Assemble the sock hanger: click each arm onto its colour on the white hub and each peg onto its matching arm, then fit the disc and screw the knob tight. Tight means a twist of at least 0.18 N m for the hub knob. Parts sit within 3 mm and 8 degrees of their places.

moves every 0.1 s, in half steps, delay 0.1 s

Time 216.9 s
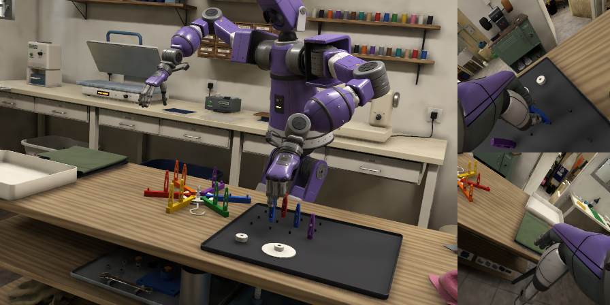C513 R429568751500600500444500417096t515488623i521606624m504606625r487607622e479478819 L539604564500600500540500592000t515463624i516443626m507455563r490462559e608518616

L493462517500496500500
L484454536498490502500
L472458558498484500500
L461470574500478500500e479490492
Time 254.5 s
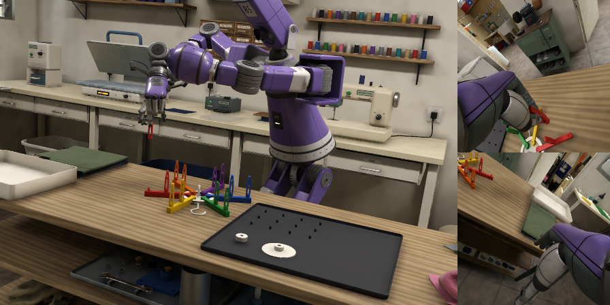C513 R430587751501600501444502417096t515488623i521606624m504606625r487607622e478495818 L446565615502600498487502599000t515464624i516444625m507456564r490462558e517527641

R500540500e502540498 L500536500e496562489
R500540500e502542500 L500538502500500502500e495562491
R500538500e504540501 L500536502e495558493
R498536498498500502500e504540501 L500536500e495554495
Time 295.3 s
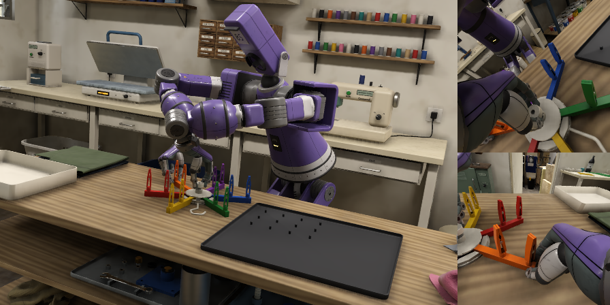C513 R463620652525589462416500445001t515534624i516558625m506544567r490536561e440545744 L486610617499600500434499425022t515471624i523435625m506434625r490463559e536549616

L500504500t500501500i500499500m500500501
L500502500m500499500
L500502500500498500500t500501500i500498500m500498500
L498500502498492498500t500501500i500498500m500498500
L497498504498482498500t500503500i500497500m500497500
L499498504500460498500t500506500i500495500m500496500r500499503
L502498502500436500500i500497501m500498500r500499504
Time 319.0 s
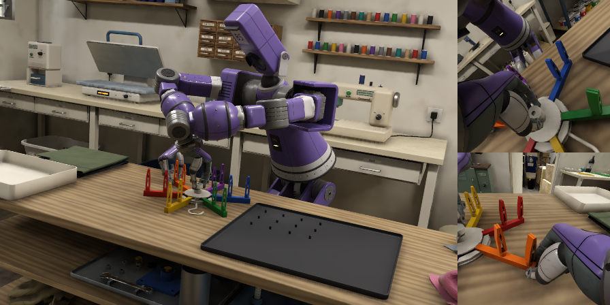C513 R463620652525589462416500445001t515534624i516558625m506544567r490536561e440545744 L486611617499600500440500420020t514472624i524438625m505437625r490457556e537550616

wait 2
L500504502t501475491i498511496m500511495
L500502502t500493498i499503499m500503499
L500500502t500501500i500499500m500499500
L500500502500498500500t500501500i500499500m500499500
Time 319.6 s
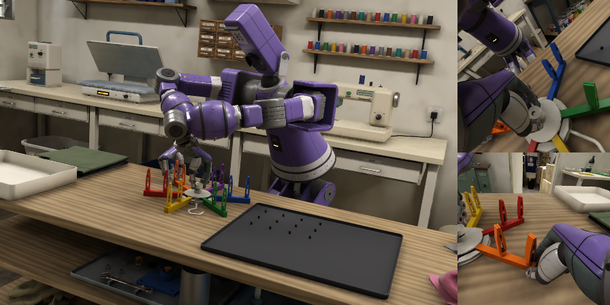C513 R463620652525589462416500445001t515534624i516558625m506544567r490536561e440545744 L486611617500600500434500425022t514474624i524438625m505436625r490457556e535550617

L498500502498488500500t500501500i500498500m500498500
L496500499498474498500t500501500i500498500m500498500
L498500500500450498500t500505500i500493500m500494500r500501502
L500500500500428500500t500504500i500492500r500501505e554500471
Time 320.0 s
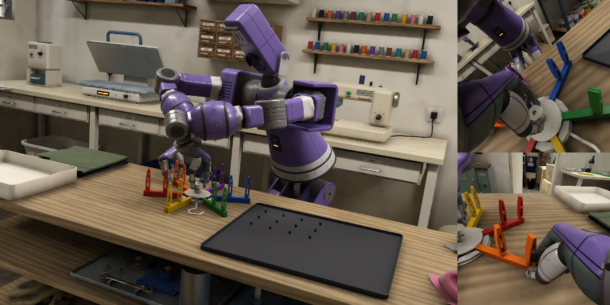C513 R463620652525589462416500445001t515534624i516558625m506544567r490536561e440545744 L485611618501600499446500416027t514476624i524434625m505434625r490457556e536550616

L500500500500410502500t501502500i500493500m501496500r500502507
L500500498500398500500i500498500r500502506e594496461
L502498498502392500500t501499500r500501505
L502498500502390502500e606482472
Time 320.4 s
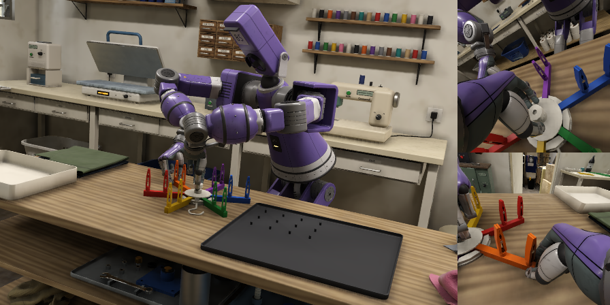C513 R463620652525589462416500445001t515534624i516558625m506544567r490536561e440545744 L485611617502600499512499401036t515479624i524427625m506429625r490460563e551550609

L502498500500390502500i500501500
L500500500500392502500r500500501
Re500502498 L502502500502406502500e568468495
L500498500502420502500
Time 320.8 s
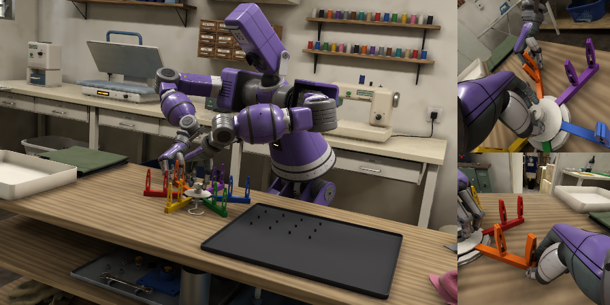C513 R463620652525589462416500445001t515534624i516558625m506544567r490536561e440545744 L485611617502600500579499439035t515478624i524428625m506429625r490460566e571546605

L500498500500426502500
L502500502500432502500
L502500502500436500500e512484502
L500500502500438500500e511512498
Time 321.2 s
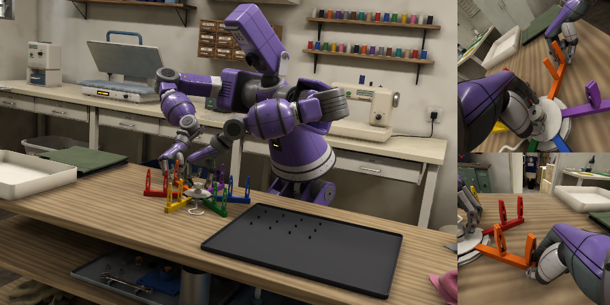C513 R463620652525589462416500445001t515534624i516558625m506544567r490536561e440544744 L486611617501600500599499488035t515478624i524429625m506429625r490460566e578538605

L500500500500432500500e503532494
L500500500500420500500
L498500498500410502500
L496498499498400502500
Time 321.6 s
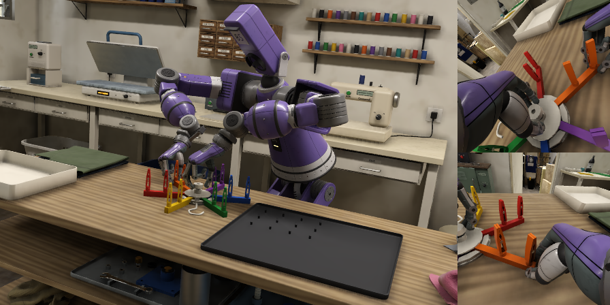C513 R463620652525589462416500445001t515534624i516558625m506544567r490536561e440545744 L486611618501600501591499542035t515478624i524429625m506429625r490460566e578542605

L498500500498394500500e413502507
L498500500500390500500
L498500500500390500500e397500523
L500502502498390498500
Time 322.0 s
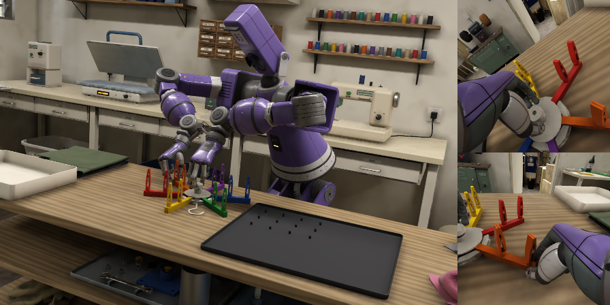C513 R463620652525589462416500445001t515534624i516558625m506544567r490536561e440545744 L485611618498600502535499594035t515478624i524429625m506429625r490460566e563543606

L500500502499392496500e409506531
L502502502501402496500e417486536
L502500500500418498500e433468535
L500498500500442498500e457478525
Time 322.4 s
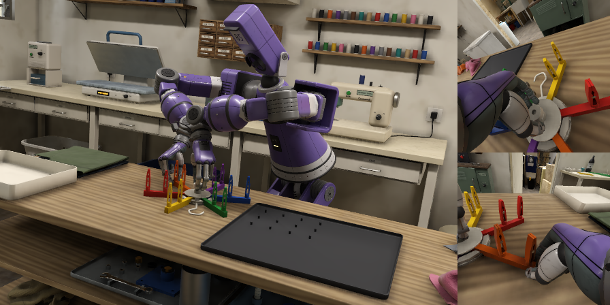C513 R463620652525589462416500445001t515534624i516558625m506544567r490536561e440545744 L485611618499600500462499592035t515478624i524429625m506429625r490460566e544543612

L500498500500464498500e473482518
L500502502500484498500
hold
L500500500500500500500
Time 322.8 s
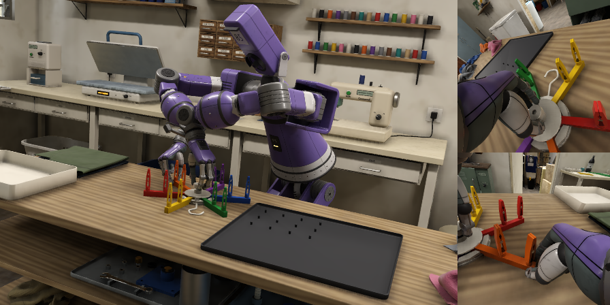C513 R463620652525589462416500445001t515534624i516558625m506544567r490536561e440545744 L485611618500600500441500581035t515478624i524429625m506429625r490460566e537539616

hold
Lt500497500i500504500m500503500
Lt500496500i500505500m500505500
L502500498t500496500i500505500m500505500
L502500498500502500500t500497500i500505500m500505500
Lt500497500i500505500m500505500
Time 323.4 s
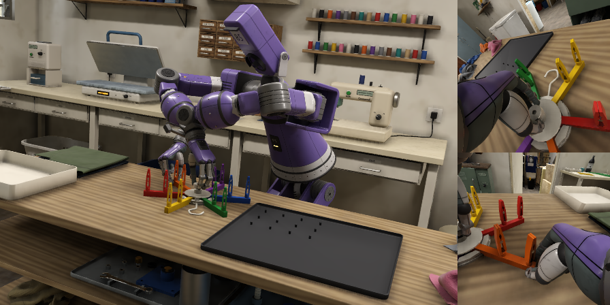C513 R463620652525589462416500445001t515534624i516558625m506544567r490536561e440545744 L485610617499600500441500581027t515475624i524433625m506433625r490460566e538539616

L500500500500502500500t500501500i500503500m500505500
L500500500500504500500t500493499i499504499m500503499
L500502500500512500500t502479494i498510497m500508496r500500498
L500504502500524500500t503467488i497516494m500514493r500500497
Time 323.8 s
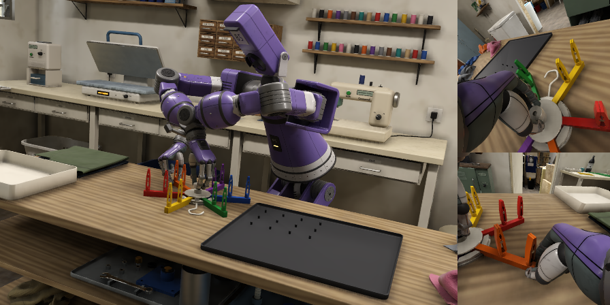C513 R463620652525589462416500445001t515534624i516558625m506544567r490536561e440545744 L486610617499600500443500582024t515475624i524436626m506436626r490460566e538539616

L500506500500544500500t503466486i497518493m499515492r500500497
L500506500500564500500i497519493m499516493r500500497
L500506500500576500500t503467486r500500497e544486481
L500506500500584500500r500500497
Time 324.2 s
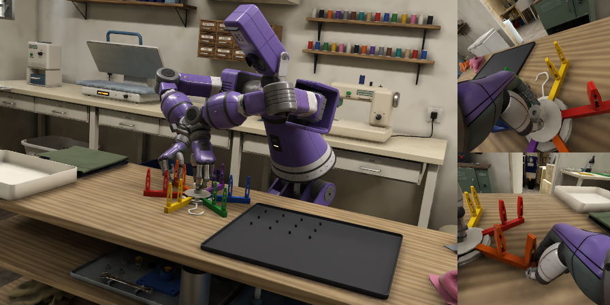C513 R463620652525589462416500445001t515534624i516558625m506544567r490536561e440545744 L485611617499600500471500596020t515472624i523436625m505438624r490460562e543538614

L500506500500586500500r500499497e563486478
L500506500500586498500
L500506500500584498500i498519493r500499497
L502506500502582500500e576502483
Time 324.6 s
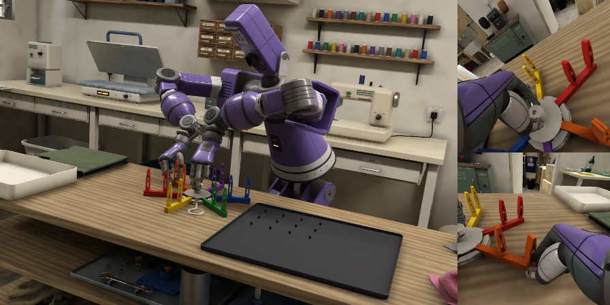C513 R463620652525589462416500445001t515534624i516558625m506544567r490536561e440545744 L485611617500600500532500595020t515472624i523436625m505438625r490459559e556534609

L502506500502586500500
L502508500500584500500r500499499
L502506500500586500500e566522491
L502508500502584498500
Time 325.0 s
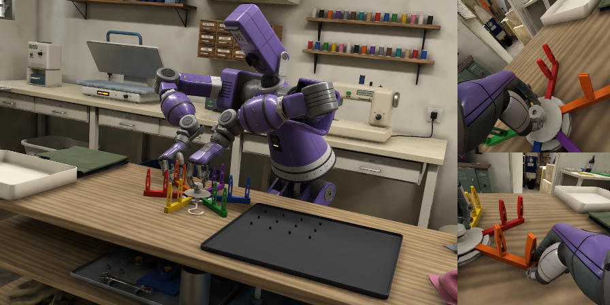C513 R463620652525589462416500445001t515534624i516558625m506544567r490536561e440545744 L485611617500600500581500559020t515472624i524436625m506438625r490458556e571535606

L502508500502576498500
L502508500502566500500
L502508498502562500500
L502508498500560500500e501528496
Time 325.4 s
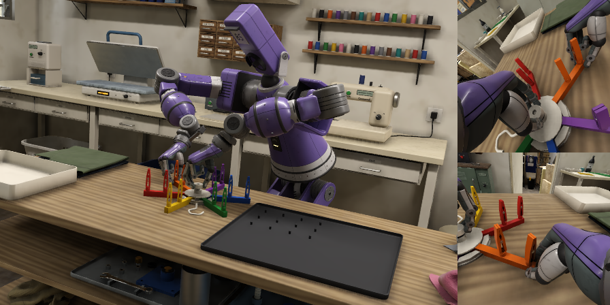C513 R463620652525589462416500445001t515534624i516558625m506544567r490536561e440545744 L485611617500600500600500506020t514472624i524437625m506437625r490458556e578536606

Re500502500 L500508498500560500500e501552494
L502508498500566498500e491564494
L502508498500576498500e470552497
L502508498502582498500e455538500
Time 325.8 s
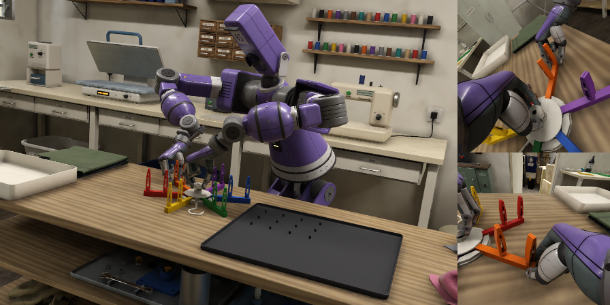C513 R463620652525589462416500445001t515534624i516558625m506544567r490536561e440545744 L485611617500600500592500461020t515472624i524436625m506438625r490458556e578544605

L500508498502584500500e440528504
L500508498500584500500e430520508
L500508498500584498500e423518513
L500508498500584498500e418514518
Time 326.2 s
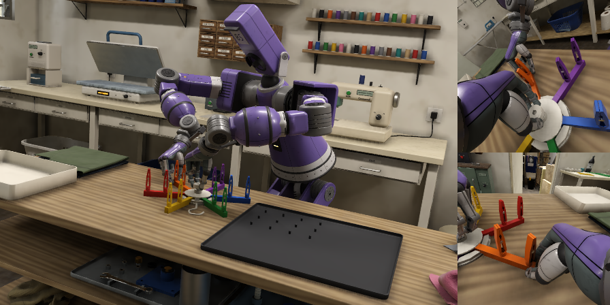C513 R463620652525589462416500445001t515534624i516558625m506544567r490536561e440545744 L485611617499600500552500415020t515471624i524436625m506437625r490458556e566550605

L500508498500584498500e419510525
L500508498498584498500e416504530
L500508500498584498500e417496534
L500508498498580498500e429496534
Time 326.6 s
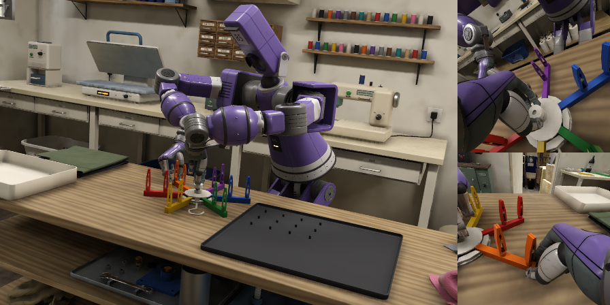C513 R463620652525589462416500445001t515534624i516558625m506544567r490536561e440545744 L485611617500600500492500400020t515471624i524436625m506437625r490458556e549552610

L500506498498576498500e442500533
L500506498500562500500
L500506498500542500500
L500506498498524498500
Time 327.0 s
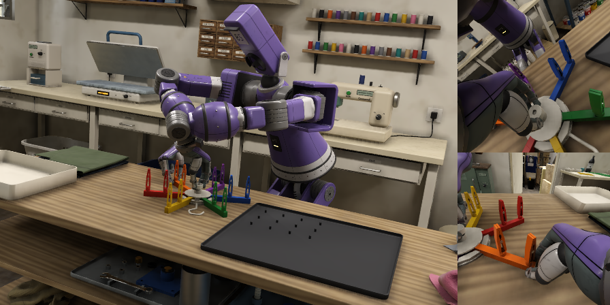C513 R463620652525589462416500445001t515534624i516558625m506544567r490536561e440545744 L485611617500600500442500418020t515471624i524436625m506437625r490458556e537551616

hold
hold
L500504498500500500500t503476492i497514495m500511495r500499500
L500502498t501493498i499504499m500503499r500499500
L500500498500498500500t500501500i500499500m500499500r500501500
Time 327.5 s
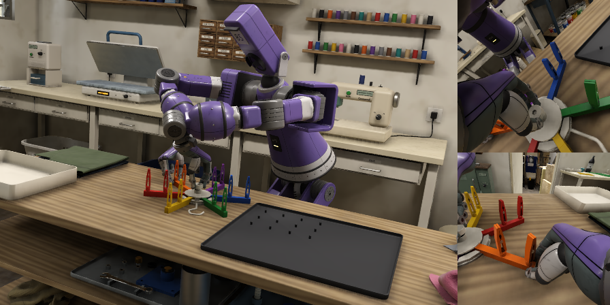C513 R463620652525589462416500445001t515534624i516558625m506544567r490536561e440545744 L485611617500600500434500425020t515472624i524436626m506437625r490457556e534551617

L500500498500496500500t500501500m500499500r500501500
L500500498500486500500t500501500i500499500m500499500
L502500500500474500500t500502500i500498500m500499500e514492490
L502500500500452502500t500506500i500494500m500494500r500500502
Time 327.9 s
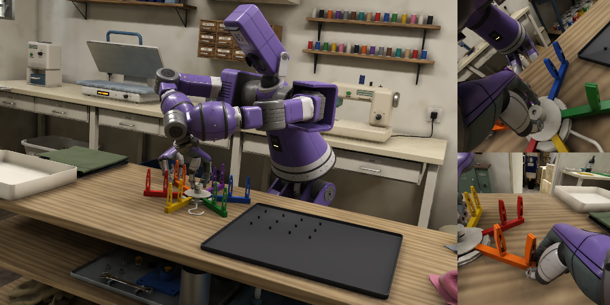C513 R463620652525589462416500445001t515534624i516558625m506544567r490536561e440545744 L485611617500600500440500420025t514474624i524434626m506434625r490458556e535551617

L500498498500428502500t501505500m500494500r500501505
L500500498500408500500t501503501r500501505
L500500500500396500500t500500501r500501506e594498461
L502498502502392500500t500499500m501500500r500501505
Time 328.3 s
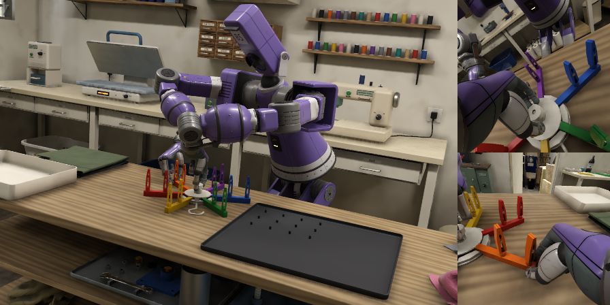C513 R463620652525589462416500445001t515534624i516558625m506544567r490536561e440545744 L485611617501600499492499400036t515479624i524428626m506429625r490459561e546551611

L502498500502392502500e608488472
L500498500500390502500r500500502
L500498500500394502500e591476489
L500498500502406502500e570464496
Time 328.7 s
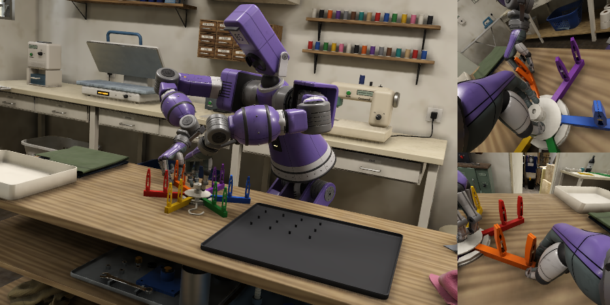C513 R463620652525589462416500445001t515534624i516558625m506544567r490536561e440545744 L486611617502600499567498425035t515478624i524428626m507429625r490460565e568548605

L500498502502418502500
L500500502500428502500e530460503
L502500500500432502500
L500500502502436502500e516490501
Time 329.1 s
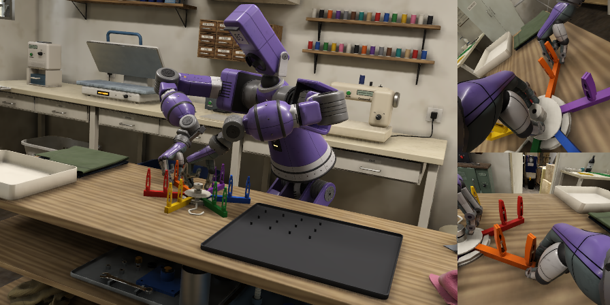C513 R463619652525589462416500445001t515534624i516558625m506544567r490536561e440545744 L486611617501600499597499477035t515478624i524428626m507429625r490460566e578540605

L499500504502436500500e511524496
Re500498500 L500498500500426500500e503534496
L498498498498414500500
L498500500498404502500
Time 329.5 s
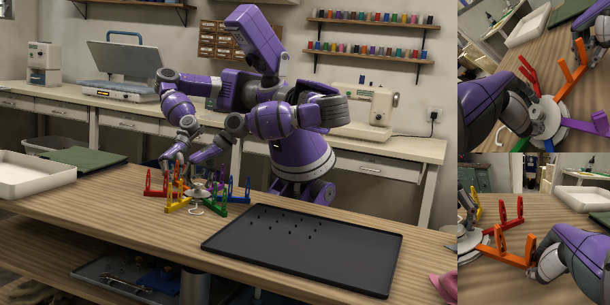C513 R463620652525589462416500445001t515534624i516558625m506544567r490536561e440545744 L486611617501600501596499528035t515478624i524428626m507429625r490460566e580542605

L496498499498396502500
L498498500500392500500e413502507
L498500500500390500500
L500502500498392500500e401506521
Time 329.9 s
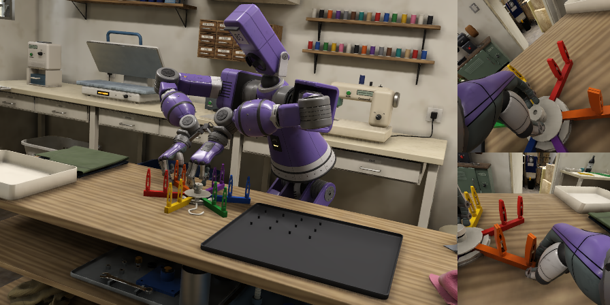C513 R463620652525589462416500445001t515534624i516558625m506544567r490536561e440544744 L486610617499600501549499587035t515478624i524428626m507429625r490460566e567545605

L500502500498390498500
L500502502501396496500e409494533
L500502502501404496500i499501500e419464537
L500498500498424498500e437458534
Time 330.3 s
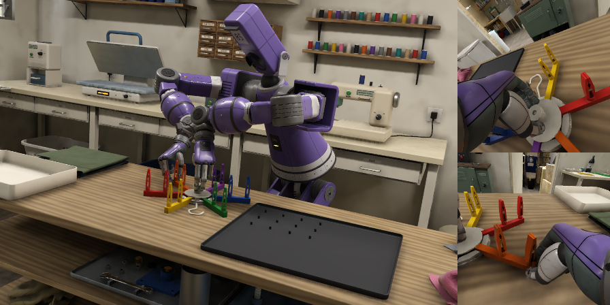C513 R463620652525589462416500445001t515534624i516558625m506544567r490536561e440544744 L485611617499600501473499596035t515478624i524428626m507429625r490460566e547546611

L500496500498446498500e459470525
L502498500500468498500
hold
L500502500500498500500
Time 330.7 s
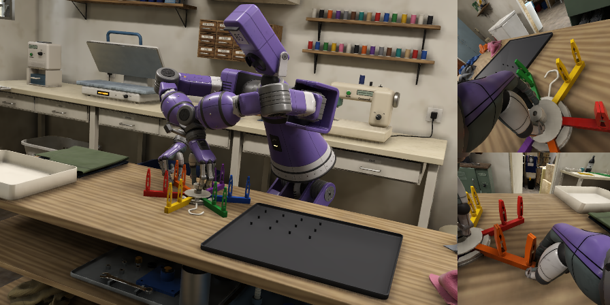C513 R463620652525589462416500445001t515534624i516558625m506544567r490536561e440544744 L486611617500600500441500581035t515478624i523429626m507429625r490460566e538540616

L500500502500500500500
hold
L498500500t500496500i500506500m500505500
L498500502
L498500502500502498500t500496500i500507500m500505500
